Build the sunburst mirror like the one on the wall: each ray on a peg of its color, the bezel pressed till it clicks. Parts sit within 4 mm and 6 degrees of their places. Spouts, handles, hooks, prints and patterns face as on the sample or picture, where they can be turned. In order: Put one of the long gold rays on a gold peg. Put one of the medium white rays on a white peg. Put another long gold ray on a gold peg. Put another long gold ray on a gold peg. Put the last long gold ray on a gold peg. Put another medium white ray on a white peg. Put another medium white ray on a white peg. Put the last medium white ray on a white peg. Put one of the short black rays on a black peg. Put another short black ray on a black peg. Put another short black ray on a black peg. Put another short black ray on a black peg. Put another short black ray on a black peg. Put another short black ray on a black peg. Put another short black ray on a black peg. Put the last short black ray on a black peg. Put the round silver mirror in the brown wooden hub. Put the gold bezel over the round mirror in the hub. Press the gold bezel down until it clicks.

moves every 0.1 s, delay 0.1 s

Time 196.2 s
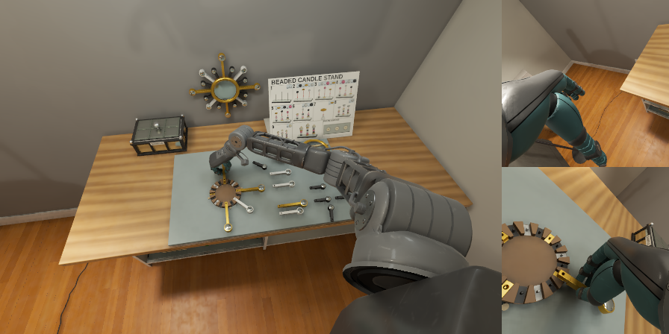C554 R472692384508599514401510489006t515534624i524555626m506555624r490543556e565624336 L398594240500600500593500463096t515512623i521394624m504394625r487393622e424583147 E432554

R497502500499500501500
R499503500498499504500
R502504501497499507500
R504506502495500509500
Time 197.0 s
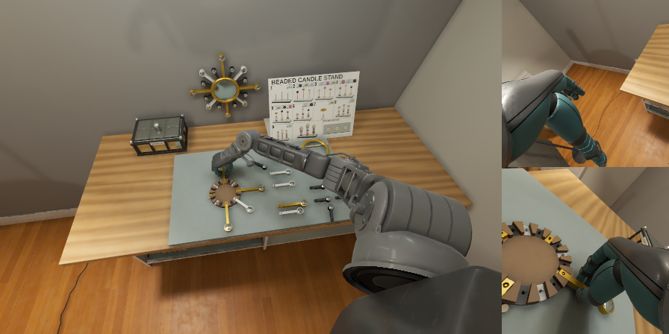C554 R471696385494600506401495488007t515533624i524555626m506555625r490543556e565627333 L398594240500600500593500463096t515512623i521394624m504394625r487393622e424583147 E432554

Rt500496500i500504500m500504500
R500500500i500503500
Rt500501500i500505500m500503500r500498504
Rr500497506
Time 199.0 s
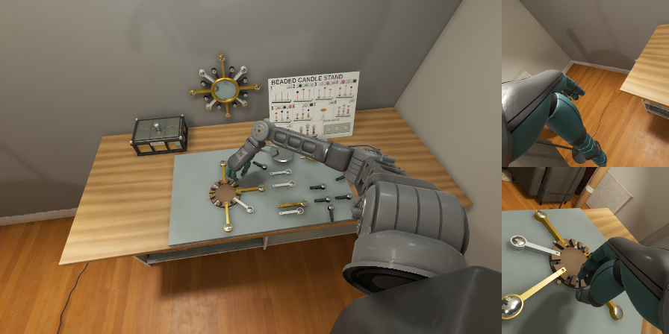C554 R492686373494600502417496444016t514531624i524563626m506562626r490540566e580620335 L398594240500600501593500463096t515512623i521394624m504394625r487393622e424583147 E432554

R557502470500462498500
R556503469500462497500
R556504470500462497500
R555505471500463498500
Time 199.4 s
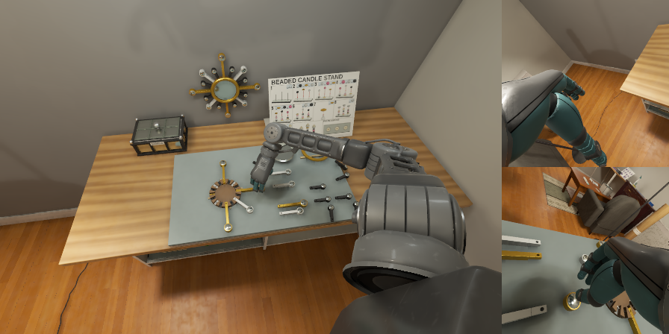C554 R514687361496600500457498410016t514531624i524563626m506562626r490540566e590613334 L398594240500600501593500463096t515512623i521394624m504394625r487393622e424583147 E432554

R550505473500467498500m500501500
R542506477501472498500
R530506484501479498500
R520506489500487499500
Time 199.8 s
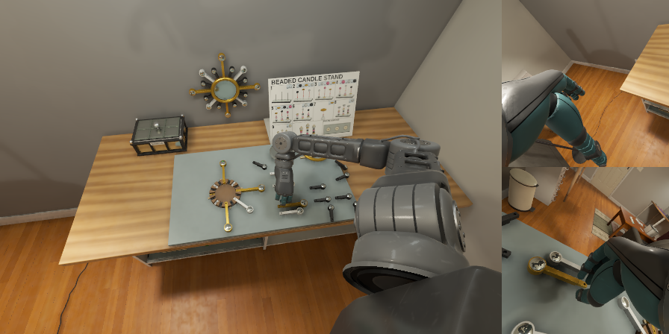C554 R534688350499600500502500400016t514531624i524563626m506563626r490540566e599607332 L398594240500600501593500463096t515512623i521394624m504394625r487393622e424583147 E432554

R509504495500494499500
R503502498500498500500
hold
hold
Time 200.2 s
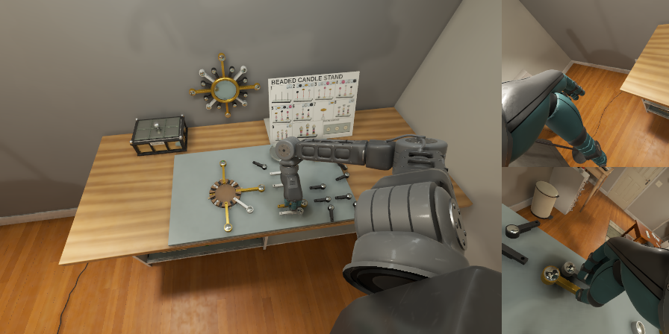C554 R539690347500600500514500401016t514531624i524563626m506563626r490540566e601605331 L398594240500600500593500463096t515512623i521394624m504394625r487393622e424583147 E432554

hold
R500504501
R499508502
R499511502
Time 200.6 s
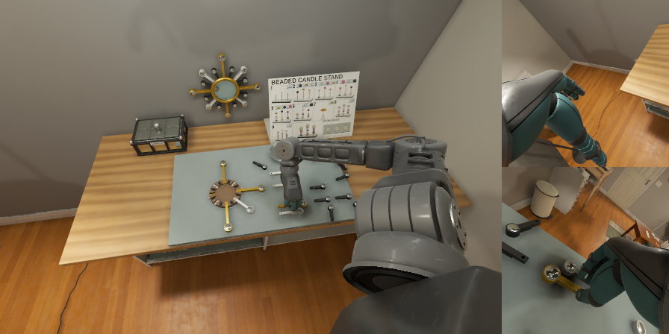C554 R539691348500600500514500401016t514531624i524563626m506563626r490540566e601606331 L398594240500600500593500463096t515512623i521394624m504394625r487393622e424583147 E432554

R499511501
R500509500
R500506500t501505500i500494500m500494500e498499503
Re499498502
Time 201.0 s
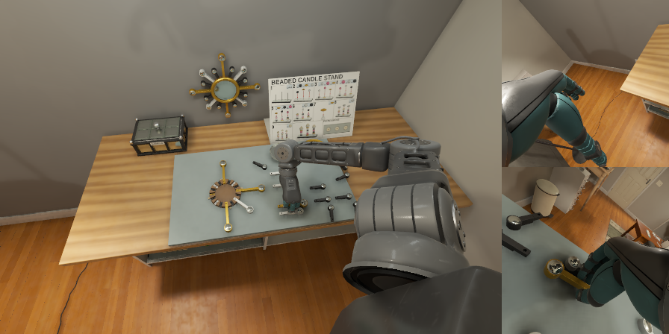C554 R539695348499600500514500401015t515532624i524562626m506562625r490540566e599607331 L398594240500600500593500463096t515512623i521394624m504394625r487393622e424583147 E432554

Rt500505500i500494500m500495500
Rt500501500m500494500
Rt500503499i499497499m500499499
Rt501508497i499496498m500498498r500500498
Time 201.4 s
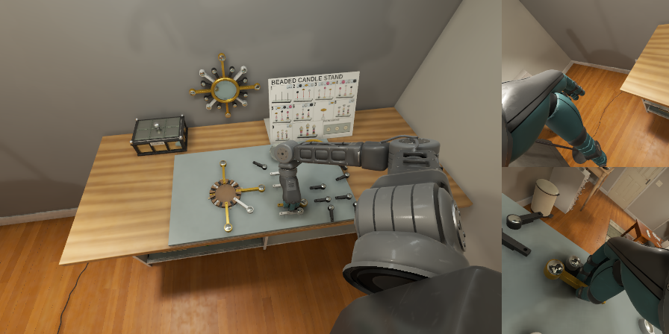C554 R539696348499600500514500401007t515534625i524557626m506556626r490540566e598607332 L398594240500600500593500463096t515512623i521394624m504394625r487393622e424583147 E432554

R500499500t501511496i499496498m500497497r500500497
R500495500t501510497r500500497
R500490500i499495499r500500497
R500484500t501508498r500500497
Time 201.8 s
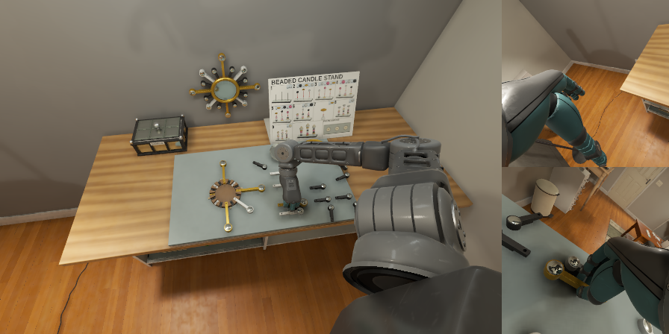C554 R539694348499600500514500401006t515536624i524557625m506557625r490540563e599607332 L398594240500600500593500463096t515512623i521394624m504394625r487393622e424583147 E432554

R500481500500501500500r500500497
R496485500500505499500
R491491501500510499500r500501497
R482494502500518500500
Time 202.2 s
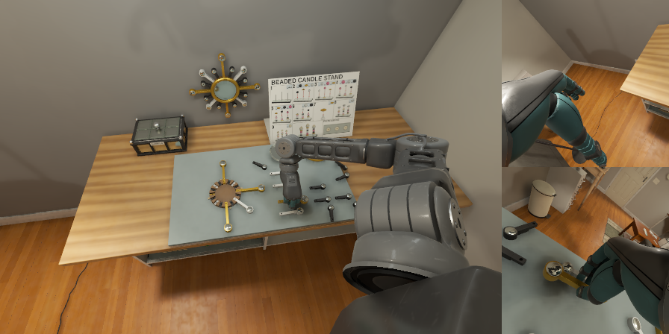C554 R538688348500600500510500400006t515536624i524557626m506557625r490540559e601605331 L398594240500600501593500463096t515512623i521394624m504394625r487393622e424583147 E432554

R475495503500525500500
R469496504501532499500i499495498m500496499r500501498
R465496504501535498500
R464496504501537499500e499512492
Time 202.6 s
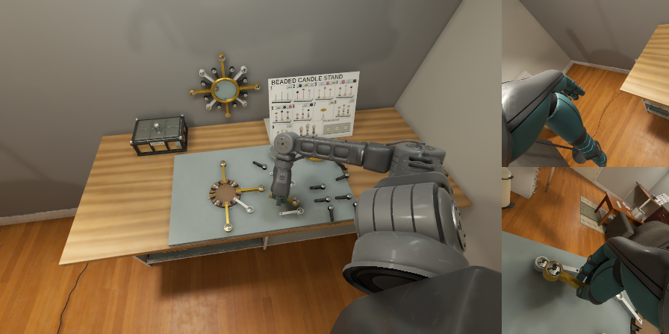C554 R528686350501600501473501404006t515536624i524556626m506557625r490542556e600609329 L398594240500600500593500463096t515512623i521394624m504394625r487393622e424583147 E432554

R463496504500537499500t502509497r500501500
R464497504500538499500
R463497504500537499500
R464498504500537499500
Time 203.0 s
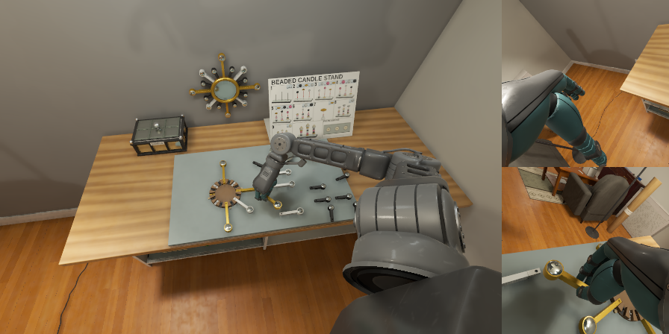C554 R513685351504600500429503430006t515536624i524556626m506557625r490543556e599614326 L398594240500600500593500463096t515512623i521394624m504394625r487393622e424583147 E432554

R464498504500537499500
R464499504500537498500
R464499504499537498500
R464500504499537499500
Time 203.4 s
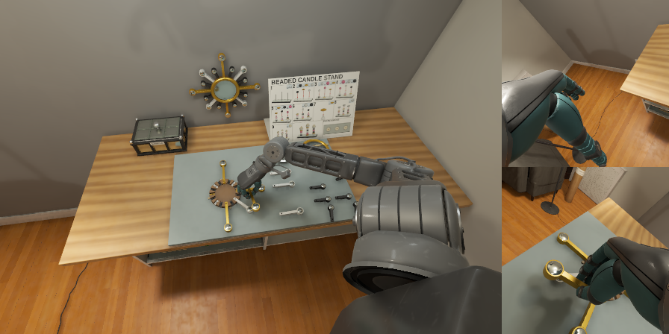C554 R499684353507600498404506474006t515536624i524557626m506557625r490543556e597619324 L398594240500600500593500463096t515512623i521394624m504394625r487393622e424583147 E432554

R464501504499538499500
R464502503499538499500
R463502504499537499500
R464502504498537500500
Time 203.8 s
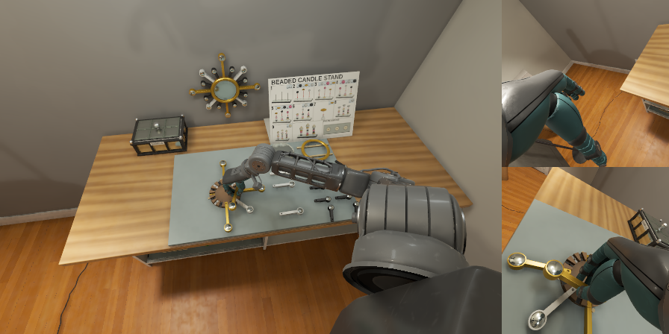C554 R484685355506600493404507526006t515536624i524557626m506557625r490543556e589627321 L398594240500600500593500463096t515512623i521394624m504394625r487393622e424583147 E432554

R464502504498537500500
R464504504499537499500
R464504505499537499500
R464504505499538500500
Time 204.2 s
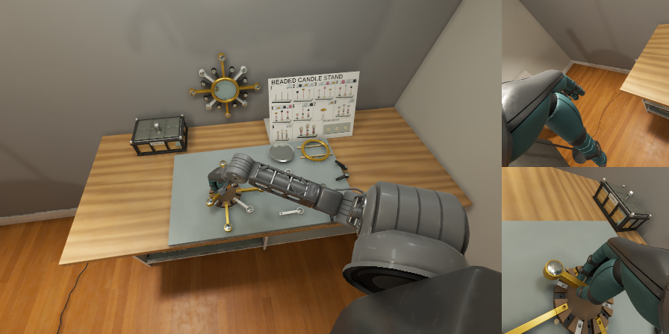C554 R469686356502599489429509570006t515536624i524557626m506557625r490543556e573640313 L398594240500600500593500463096t515512623i521394624m504394625r487393622e424583147 E432554

R466505504498537500500
R469506503499533500500
R474506503499528500500
R482506502500520500500
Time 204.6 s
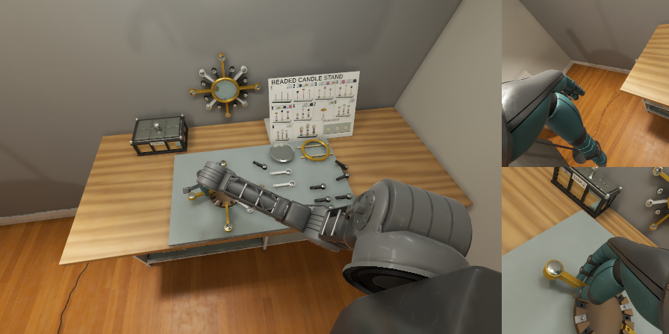C554 R456688358495599487471511595006t515536624i524557626m506557625r490543556e551648304 L398594240500600500593500463096t515512623i521394624m504394625r487393622e424583147 E432554

R489505502500512500500
R495504501500506500500
hold
hold
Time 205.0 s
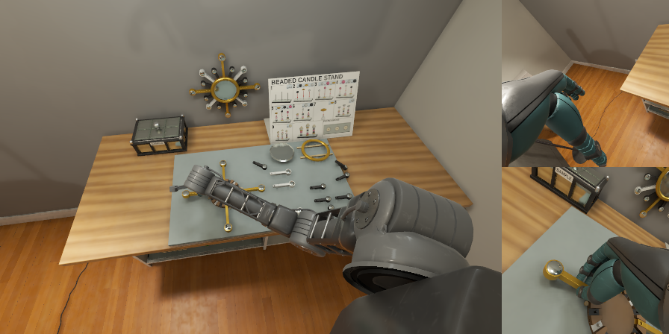C554 R452690359493599488486511598006t515536624i524557626m506557625r490543556e541648301 L398594240500600500593500463096t515512623i521394624m504394625r487393622e424583147 E432554

hold
R501504500502499499500
R501509499504499499500
R501510499504499499500
R500508499
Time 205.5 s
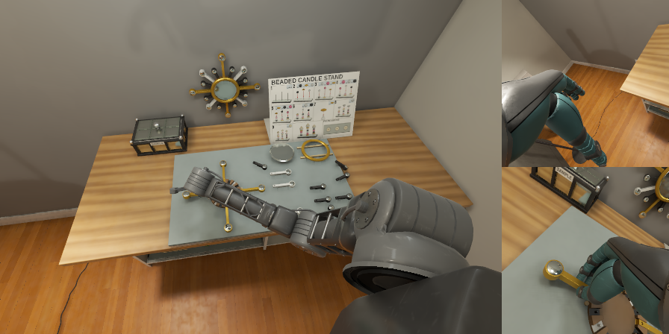C554 R452692359494599490486509599006t515536624i524557626m506557625r490543556e541648300 L398594240500600500593500463096t515512623i521394624m504394625r487393622e424583147 E432554

R499504502
R500502503
R500502501504501500500
R500504498508501499500
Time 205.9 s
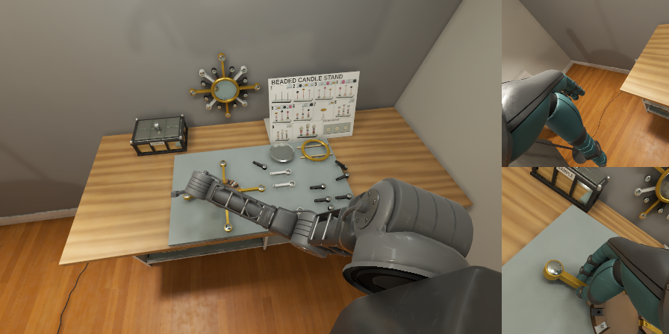C554 R452694359495600492485507599006t515536624i524557626m506557625r490543556e542648300 L398594240500600500593500463096t515512623i521394624m504394625r487393622e424583147 E432554

R499507495510500497500
R499507496510500496500t501506499i499497499
R499504498507500497500t500502500i500499500m500499500
Rt500499500i500501500m500501500
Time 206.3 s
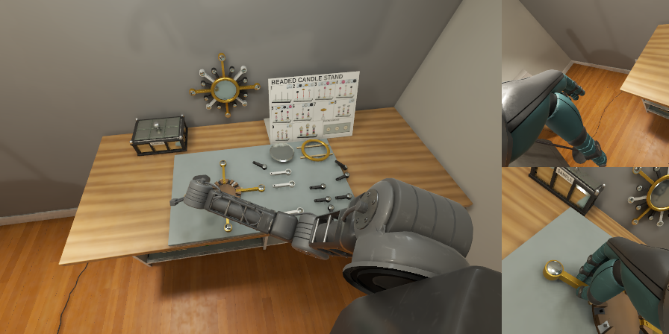C554 R452696359498600504486495599006t515536624i524557626m506557625r490543556e542649299 L398594240500600500593500463096t515512623i521394624m504394625r487393622e424583147 E432554

Rt500497500i500503500m500503500
R500501500t500496500i500504500m500504500
hold
Rt500499500i500503500m500503500r500499503
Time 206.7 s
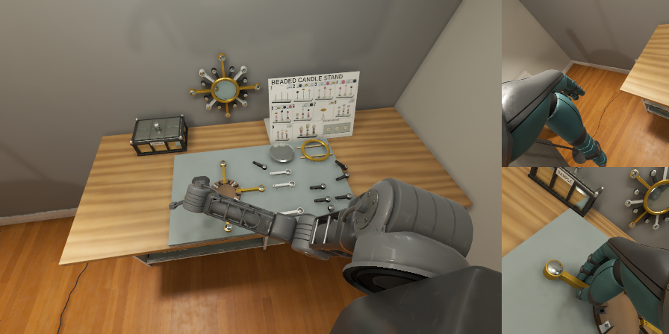C554 R452697359499600507486493599012t515533625i524560626m507560626r490543556e542649298 L398594240500600500593500463096t515512623i521394624m504394625r487393622e424583147 E432554

R500500500
hold
hold
hold
hold
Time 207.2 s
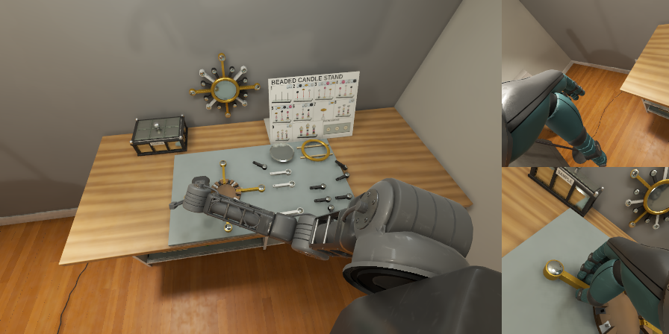C554 R452697359499600507486493599015t515532624i524563626m507563626r490542559e542649298 L398594240500600500593500463096t515512623i521394624m504394625r487393622e424583147 E432554

R500494500t501499500
R500488500t500499500
R500482500r500499503
R502481501r500499505
R508485503r500499505
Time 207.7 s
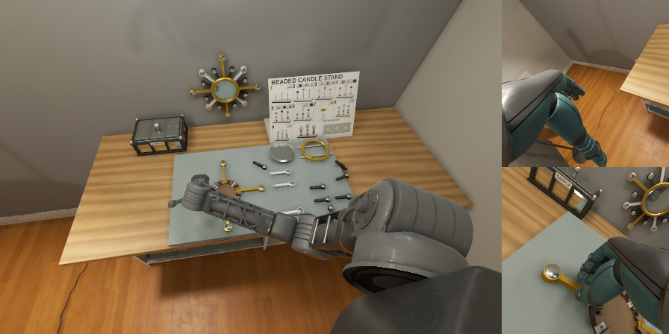C554 R452693359499600507486493599016t515531624i524563626m507563626r490541560e542649299 L398594240500600500593500463096t515512623i521394624m504394625r487393622e424583147 E432554

R517491506499500499500
R533496511r500500502
R547497517499500500500e541499506
R559498521499500500500e551496506
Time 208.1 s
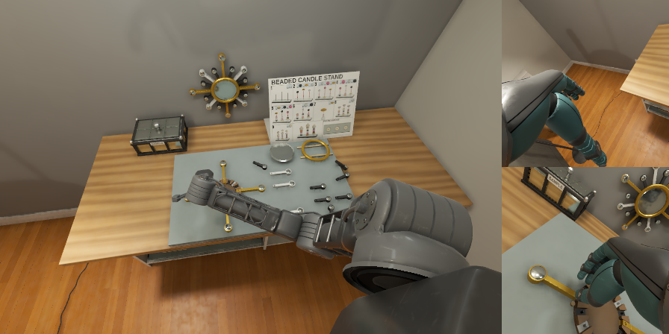C554 R458688361500600506486494599016t515531624i524563626m507563626r490540565e547649299 L398594240500600500593500463096t515512623i521394624m504394625r487393622e424583147 E432554

R564498523498500500500e554493504
R566500523e554491501
R567501524498500500500
R567502524
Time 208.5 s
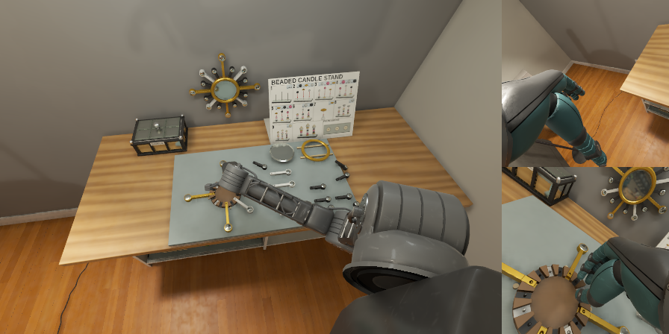C554 R483687369499600504485496599016t515531624i524563626m507563626r490541566e568647301 L398594240500600501593500463096t515512623i521394624m504394625r487393622e424583147 E432554

R567502524499500499500
R567504523499500499500
R566505523498500499500
R559506521
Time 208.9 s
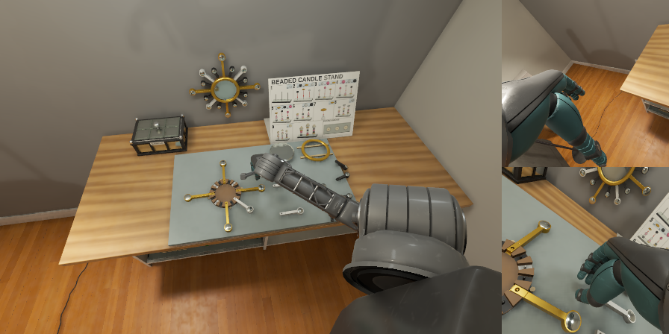C555 R514691380500600502485498599016t515531624i524563626m507563626r490541566e592644300 L401597242500600501593500462096t515512623i521394624m504394625r487393622e427586149 E432554

R549506517
R535506511e518487497
R523506507499500500500
R510504504
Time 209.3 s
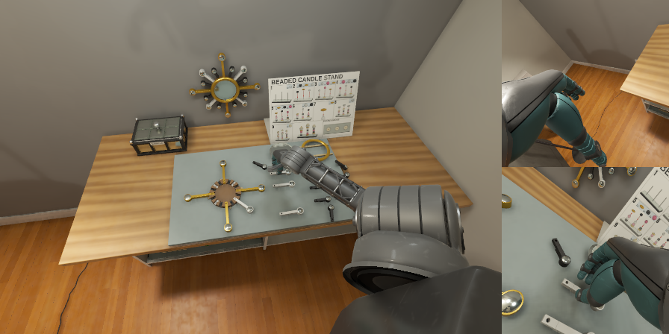C555 R535693387500600501485499599016t515531624i524563626m507563626r490541566e603637298 L401597242500600501593500462096t515512623i521394624m504394625r487393622e427586149 E432554

R503502502
hold
hold
R499504500500501500500
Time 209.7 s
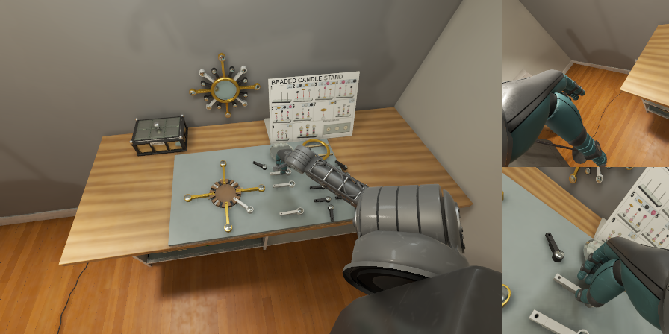C554 R533691386500600500485500599016t515531624i524563626m507563626r490541566e600632297 L398594240500600500593500463096t515512623i521394624m504394625r487393622e424583147 E432554

R499508500
R499511499500501500500
R500510500
R500509500
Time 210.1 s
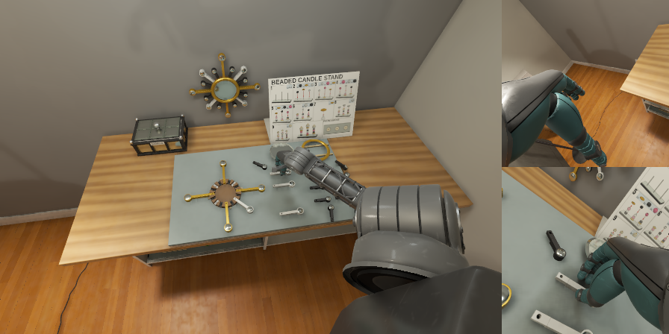C554 R533693386500600500486500599016t515531624i524563626m507563626r490541566e599633296 L398594240500600500593500463096t515512623i521394624m504394625r487393622e424583147 E432554

R500506500t500505500i500493500m500494500
hold
R500501500t500505500i499492499m500494499
Rt499500500i499497499m500494499
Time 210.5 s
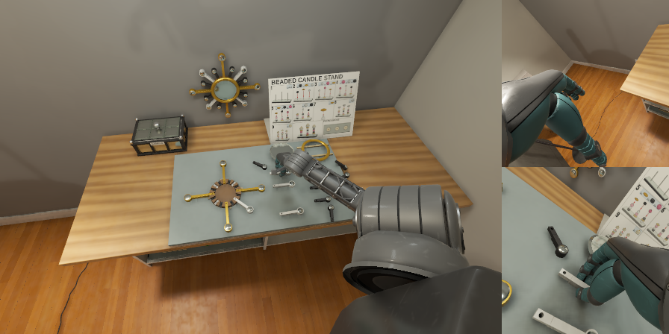C554 R533696386500600500486500599009t515534625i524558626m507558626r490541566e598634296 L398594240500600500593500463096t515512623i521394624m504394625r487393622e424583147 E432554

Rt500502499i499497499m500498499
Rt501508498i499496499m499498499r500500499
Rt501512496i499495498m499497498r500500497
R500495500t501511497
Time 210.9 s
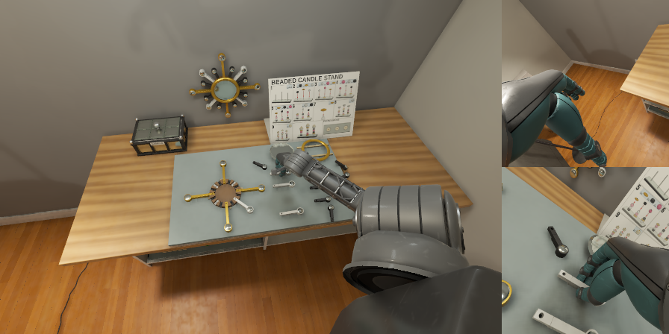C554 R533696386500600500486500599007t515534625i524556626m506556625r490541565e598634296 L398594240500600500593500463096t515512623i521394624m504394625r487393622e424583147 E432554

R500490500m500496498r500500497
R500484500r500500497
R499481500
R492481499501496499500r500501497
